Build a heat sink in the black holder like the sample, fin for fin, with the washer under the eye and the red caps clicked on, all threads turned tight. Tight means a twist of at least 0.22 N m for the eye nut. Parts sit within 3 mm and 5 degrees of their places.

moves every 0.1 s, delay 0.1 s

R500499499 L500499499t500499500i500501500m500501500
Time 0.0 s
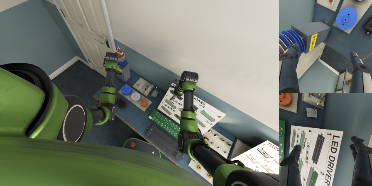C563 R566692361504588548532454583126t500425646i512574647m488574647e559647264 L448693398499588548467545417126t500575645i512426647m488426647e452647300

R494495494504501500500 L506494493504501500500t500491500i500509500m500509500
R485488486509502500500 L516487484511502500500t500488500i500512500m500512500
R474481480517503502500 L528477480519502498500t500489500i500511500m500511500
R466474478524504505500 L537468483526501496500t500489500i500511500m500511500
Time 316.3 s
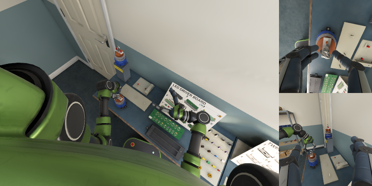C562 R533655328437500578578500563126t500425646i512574647m488574647e549652216 L452709358498600497554503584036t500527646i512474646m488474647e451653259

L500500499t500494500i500505500m500505500
L500501499500499500500
Lt500494500i500505500m500505500
L500501499t500494500i500505500m500505500
Lt500494500i500505500m500505500
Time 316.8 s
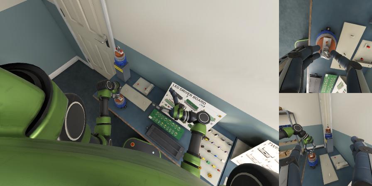C562 R533655328437500578578500563126t500425646i512574647m488574647e549652216 L452709358498600497553503585024t500521646i512479646m488479647e451653259

Lt500494500i500505500m500505500
Lt500494500i500505500m500505500
Li500505500m500505500
Li500505500m500505500
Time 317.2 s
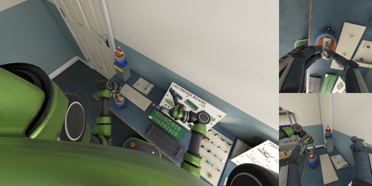C562 R533655328437500578578500563126t500425646i512574647m488574647e549652216 L452709358498600497553503585012t500514646i512484647m488485647e451653259

Lt500498499i500501500m500501500
Lt500492497i500505498m500505498
L500499498500502500500t500490496i500507497m500506497
L500499498500504501500t500493497i500505498m500504498
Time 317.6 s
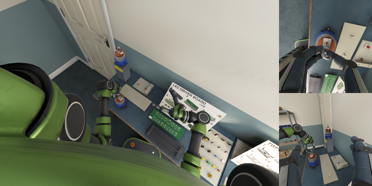C562 R533655328437500578578500563126t500425646i512574647m488574647e549652216 L452709358498600497553503585003t500509644i512488646m488490646e452653259

L500499499500506501500t500498499m500501500
L500499499500507501500t500501500
L501499499499508501500i500499501m500499501
L501499499499507500500t500501501
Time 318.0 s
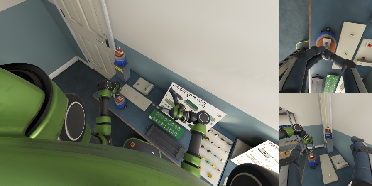C562 R533655328437500578578500563126t500425646i512574647m488574647e549652216 L452709358497600497558504581000t500506643i512492645m488492645e451653259

L501499499499507500500i500499501
L500499499499507500500t500501500i500499500m500499500
L500499499499508501500t500501500
L500499500499508501500
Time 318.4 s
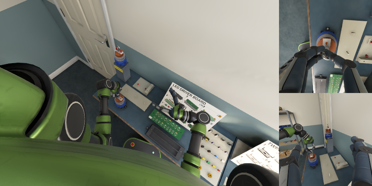C562 R533655328437500578578500563126t500425646i512574647m488574647e549652216 L453709358497600496564505577000t500507644i512490646m488492645e451653261

L501499499499507501500
L501500499500507501500t500499500i500502500m500501500
L501500499499507501500t500497499
L501499499499508501500i500503499m500502499
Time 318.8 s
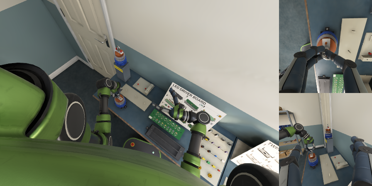C562 R533655328437500578578500563126t500425646i512574647m488574647e549652216 L453709359495600496570506572000t500507644i512491645m488492645e451653262

L501500499499508501500
L500500499500508501500t500498499
L500500499500508501500t500499500i500499500m500501500
L500499499500508501500
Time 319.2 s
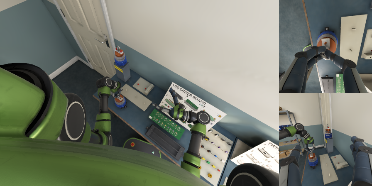C562 R533655328437500578578500563126t500425646i512574647m488574647e549652216 L453709359494600495575508566000t500506643i512493645m488491645e451653264

L501499499500507501500
hold
L500500499500505501500t500501500m500501500
L500499499500500500500i500499501
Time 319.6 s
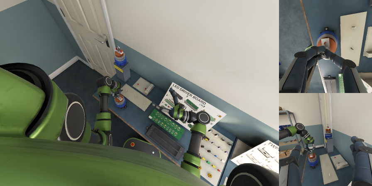C562 R533655328437500578578500563126t500425646i512574647m488574647e549652216 L453709359493600495578508562000t500506644i512492645m488491646e451653265

hold
hold
hold
hold
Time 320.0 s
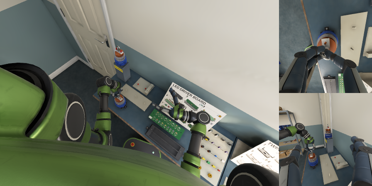C562 R533655328437500578578500563126t500425646i512574647m488574647e549652216 L453709359494600494577509563000t500507644i512490646m488491646e451653265

hold
L501499499501504501500
L501499499501506502500
L501499500501507502500
L501499500500508502500
L500499499500499500500m500499500
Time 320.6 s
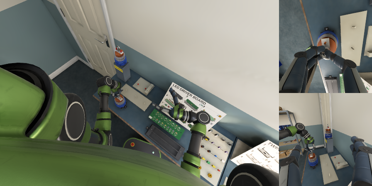C562 R533655328437500578578500563126t500425646i512574647m488574647e549652216 L453709359493600494579509560000t500507643i512490646m488491646e451653265

hold
hold
hold
hold
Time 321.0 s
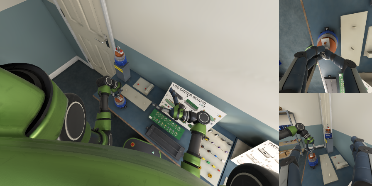C562 R533655328437500578578500563126t500425646i512574647m488574647e549652216 L453709359493600494578509562000t500506643i512490646m488491645e451653265

L500499499501503501500m500501500
L501499499501506501500t500499500i500501499
L501499499500507501500
L501499499500508501500
L501500500500509502500t500501500
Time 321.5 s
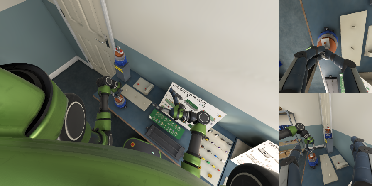C562 R533655328437500578578500563126t500425646i512574647m488574647e549652216 L453709359493600494580509560000t500506644i512491645m488491646e451653265

L500499499500499500500
Li500499501
hold
hold
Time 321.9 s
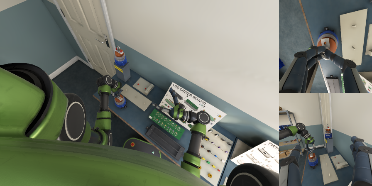C562 R533655328437500578578500563126t500425646i512574647m488574647e549652216 L453709359493599493580510559000t500506643i512491645m488491646e451653266

hold
L501499499501503501500
L501499499502505501500
L501499499501507502500
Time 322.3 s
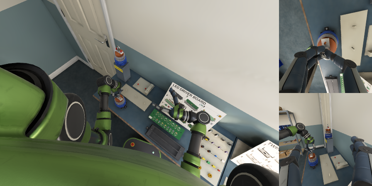C562 R533655328437500578578500563126t500425646i512574647m488574647e549652216 L453709359492600493580510560000t500507643i512490646m488491646e451653266

L501500499501508502500
L501500500500509502500
L500499499500499500500
hold
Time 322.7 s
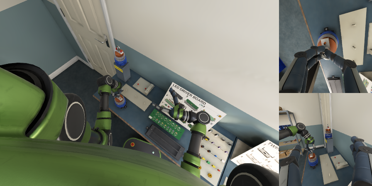C562 R533655328437500578578500563126t500425646i512574647m488574647e549652216 L453709359491599494583511554000t500507643i512490646m488491645e451653266

hold
hold
L500499498501500500500
L500499499501501500500
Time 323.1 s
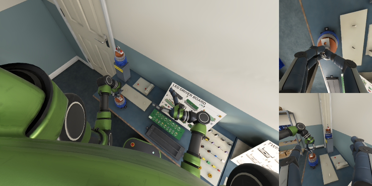C562 R533655328437500578578500563126t500425646i512574647m488574647e549652216 L453709359492599494581510558000t500507643i512490646m488491646e451653266

L501499499501504500500
L501500499501506501500
L501500499500507501500
L501500500500508502500
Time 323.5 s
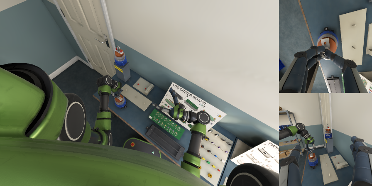C562 R533655328437500578578500563126t500425646i512574647m488574647e549652216 L453709359491599494582510556000t500507643i512490646m488491646e451653266

L501500500500508502500
L501500500500508502500t500499500i500501499
L500500499500507501500
L500499499500499500500
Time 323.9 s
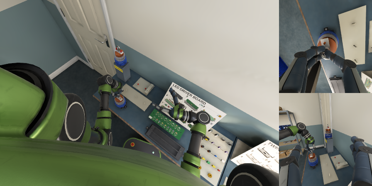C562 R533655328437500578578500563126t500425646i512574647m488574647e549652216 L453709359490599494585512551000t500506643i512491645m488491646e451653267

hold
L500499499501498500500
hold
hold
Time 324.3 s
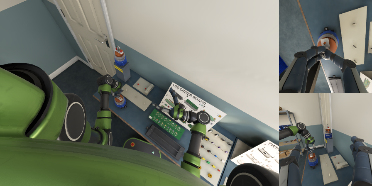C562 R533655328437500578578500563126t500425646i512574647m488574647e549652216 L453709359491599493584512553000t500506643i512492645m488491646e451653267

L500500499502504501500t500501500
L500500499502506501500i500499501
L500500499501508501500m500501500
L500500500501508501500
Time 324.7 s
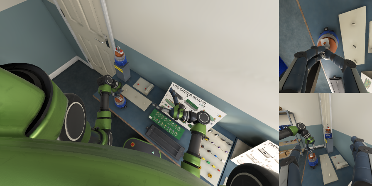C562 R533655328437500578578500563126t500425646i512574647m488574647e549652216 L453709359490599494585511552000t500506643i512491645m488491646e451653267

L500499499500499500500
Lt500500501
hold
hold
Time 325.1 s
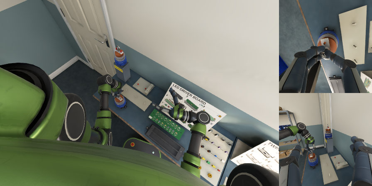C562 R533655328437500578578500563126t500425646i512574647m488574647e549652216 L453709359491599493584512553000t500506644i512490646m488491646e451653267

hold
L500500499501504501500t500502501
L500500499501506502500t500503501m500500499
L500500500501508502500i500499500m500499500
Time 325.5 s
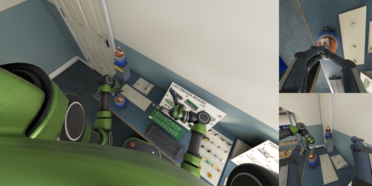C562 R533655328437500578578500563126t500425646i512574647m488574647e549652216 L453709359490599494584512552000t500506644i512490646m488491646e451653267

L500499499500500500500
hold
Lt500504501
hold
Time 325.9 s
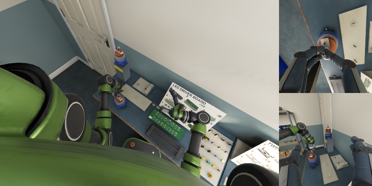C562 R533655328437500578578500563126t500425646i512574647m488574647e549652216 L453709359491599493584512553000t500506644i512490646m488491646e451653268

hold
L500499499501503501500t500501501i500501500m500500501
L501500500501506501500t500498499i500503499m500502499
L501500500501508502500
L501500500500508502500m500502499
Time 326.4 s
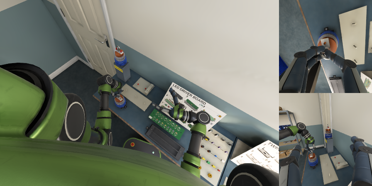C562 R533655328437500578578500563126t500425646i512574647m488574647e549652216 L453709359490599493585512552000t500507644i512490646m488491646e451653267

L500499499500499500500t500500501
L499499499t500500501m500502500
hold
hold
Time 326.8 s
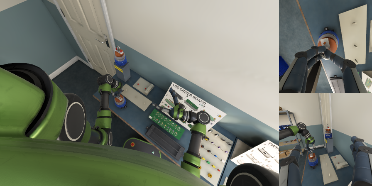C562 R533655328437500578578500563126t500425646i512574647m488574647e549652216 L453709359490599492585512552000t500506644i512492645m488491646e451653268

L500499498501501500500
L500500498502498500500t500501500i500498501m500501500
L499500498503492498500t500508501i500492501m500494500
L499500498504486498500t500517502i500485502m500486501
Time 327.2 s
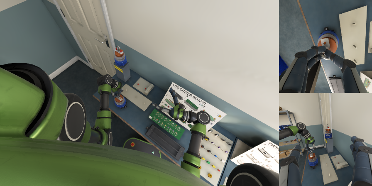C562 R533655328437500578578500563126t500425646i512574647m488574647e549652216 L453709359490599493584512553000t500506644i512492645m488491646e451653267

L499500498504481497500t500519502i500484501m500484501
L499500498503482497500t500519501m500483501
L499500498502487498500t500513500m500491500
L499498499t500504500m500497500
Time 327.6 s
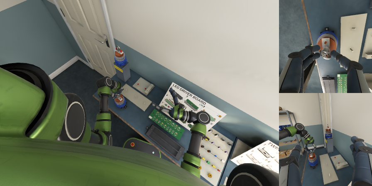C562 R533655328437500578578500563126t500425646i512574647m488574647e549652216 L453709359494600495574508567031t500525646i512476647m488476647e451653263

L500497499t500499500
L500495499t500497500m500501500
L500493499
L500488499
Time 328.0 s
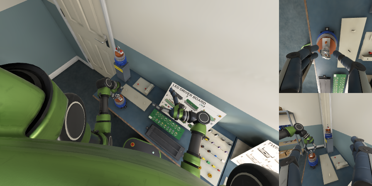C562 R533655328437500578578500563126t500425646i512574647m488574647e549652216 L453708359495600496570506571038t500528646i512474647m488473647e451653262

L500482499
L500477497502500499500
L502476494504500496500
L502479493505500495500
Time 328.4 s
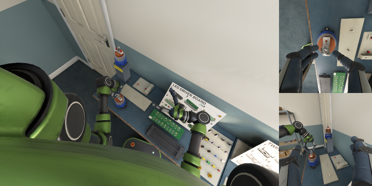C562 R533655328437500578578500563126t500425646i512574647m488574647e549652216 L453704359495600496570506571037t500527645i512474647m488474647e451653262

L502486494
hold
L501497498501500499500
hold
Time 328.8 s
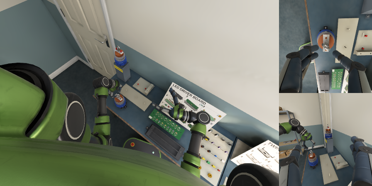C562 R533655328437500578578500563126t500425646i512574647m488574647e549652216 L453699357499600501570500571037t500527645i512474647m488474647e452653259

L500499499
hold
L504497502t500495500i500505500m500505500
L515493508500502500500
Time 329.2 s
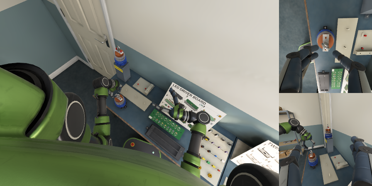C562 R533655328437500578578500563126t500425646i512574647m488574647e549652216 L454699357500600501570499571036t500527645i512474647m488474647e452653259

L528490517500503500500t500495500i500505500m500505500
L540489526500504500500t500495500i500505500m500505500
L549492533500505500500t500495499i500504499m500504499
L554497536500506500500t500498500i500502500m500502500
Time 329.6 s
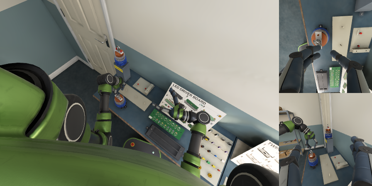C562 R533655328437500578578500563126t500425646i512574647m488574647e549652216 L462696363499600501572500569023t500520645i512481647m488480647e451653264

L556504537500506500500t500495498i500505499m500504499
L556511537501506499500t500500501i500500501m500501500
L556518536501505499500i500499500
L555522536501505499500t500502501
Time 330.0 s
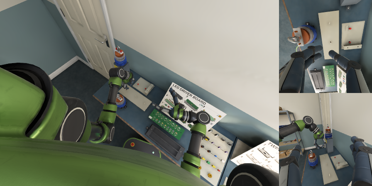C562 R533655328437500578578500563126t500425646i512574647m488574647e549652216 L478698375499600501576500565018t500518645i512483647m488483646e452653276

L555524536501505499500i500499500
L554525536501506499500
L553525535501506499500
L552525534500506500500
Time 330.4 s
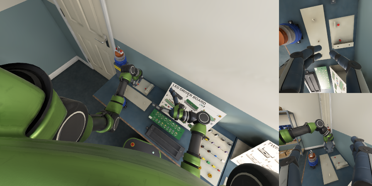C562 R533655328437500578578500563126t500425646i512574647m488574647e549652216 L495706386500600501580500560020t500519646i512482647m488483646e457650290

L547523531500505500500
L539519526501504500500
L529513518
L517507510
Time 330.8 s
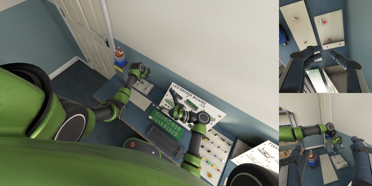C563 R533655328437500578578500563126t500425646i512574647m488574647e548652216 L509713396499600500583501556020t500519646i512482647m488483646e464645304

L508503504501501499500
hold
hold
L499499500
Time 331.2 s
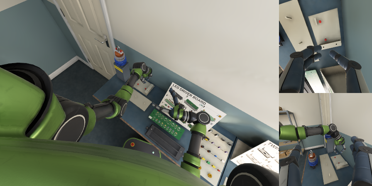C562 R533655328437500578578500563126t500425646i512574647m488574647e548652216 L512714398500600501583500555020t500519646i512482647m488483646e467642308

hold
R500501499 L499500500
R500506499e500507501 L500506499e501506501
R500514499e500516501 L500514499e501515501
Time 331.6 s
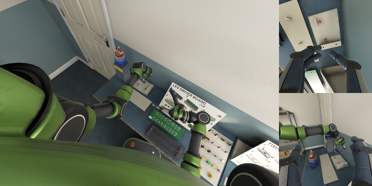C562 R533655328437500578578500563126t500425646i512574647m488574647e549652216 L512714398500600501584499555020t500519646i512482647m488483646e466642308

R499524499e500524501 L500524498e501523501
R499532499e501528501 L500532499e501526502
R499534499e501529501 L500534499e501527503
R500532499e500529501 L500532499e501528502
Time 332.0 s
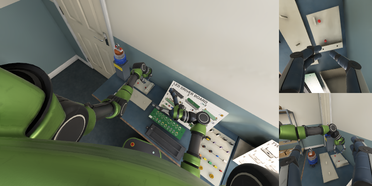C562 R533656328437500578578500563126t500425646i512574647m488574647e549651216 L512715398500600501583499555020t500519646i512482647m488483646e467641308

R500531499e500529501 L499530499e501528502
R500528499e500529501 L499527499e500528501
R500528498e500529501 L499527499e500528501
R499527499e500529501 L499527499e501528501
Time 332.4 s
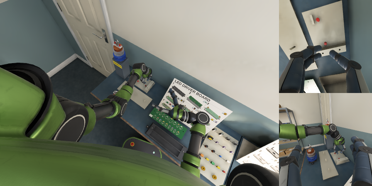C562 R533657328437500578578500563126t500425646i512574647m488574647e549651216 L512716398500600501584499555020t500519646i512482647m488483646e467641308

R499524499e500529501 L500524499e500528501
R499518499e500526501 L500517499e500525500
hold
hold
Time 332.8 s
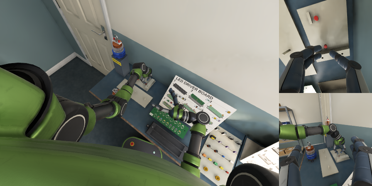C563 R533656328437500578578500563126t500425646i512574647m488574647e549651216 L512715398500600501584499555020t500519646i512482647m488483646e467641308

hold
hold
hold
R500500499 L498513501499499500500
L497526502499498500500
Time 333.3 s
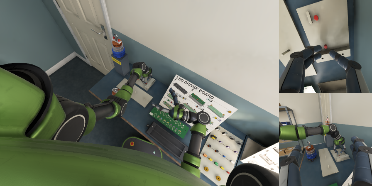C562 R533655328437500578578500563126t500425646i512574647m488574647e549652216 L512714398500600501584499555020t500519646i512482647m488483646e467642308

L497532502
L498529501
L499519500
L499510499500500500500
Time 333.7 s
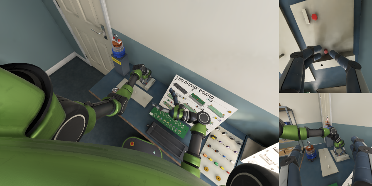C563 R533655328437500578578500563126t500425646i512574647m488574647e549652216 L511722398500600500583500556020t500519646i512482647m488483646e467640311

hold
hold
hold
L500501499
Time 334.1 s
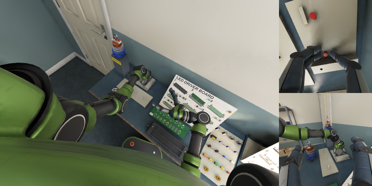C562 R533655328437500578578500563126t500425646i512574647m488574647e549652216 L511724399500600500583500556020t500519645i512482647m488483646e468640312

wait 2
Lt500496500i500504500m500503500
Li500505500
Lt500495500i500505500m500504500
L499501498t500495500i500505500m500504500
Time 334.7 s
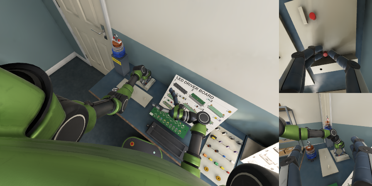C562 R533655328437500578578500563126t500425646i512574647m488574647e549652216 L512724399500600500583500556014t500516645i512485647m488485646e468640313

Lt500495500i500505500
Lm500504500
Lt500498499i500502499m500501500
Lt500495497i500503498m500504498
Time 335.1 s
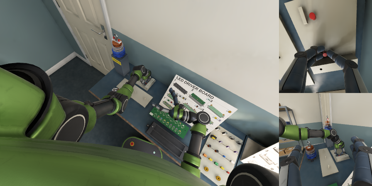C562 R533655328437500578578500563126t500425646i512574647m488574647e549652216 L512724399500600500583500556006t500512645i512490647m488488647e468640313

Lt500493497i500505498m500506498
Lm500506498
hold
Lm500506498
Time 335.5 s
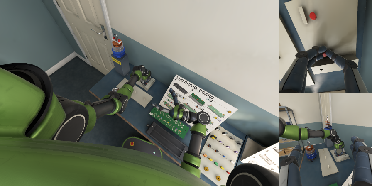C562 R533655328437500578578500563126t500425646i512574647m488574647e549652216 L511725399500600500583500556001t500510644i512495645m488488646e468640312

Lm500507498
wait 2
L500485499
L498470498
L490455497
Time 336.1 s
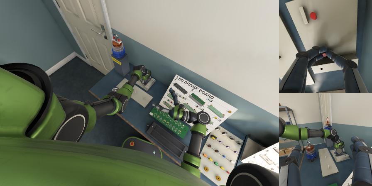C562 R533655328437500578578500563126t500425646i512574647m488574647e549652216 L511723398500600500583500556001t500509644i512495644m488488646e468640312

L477449494500501500500
L460451490500503500500
L446457486500504500500
L437462484500504500500
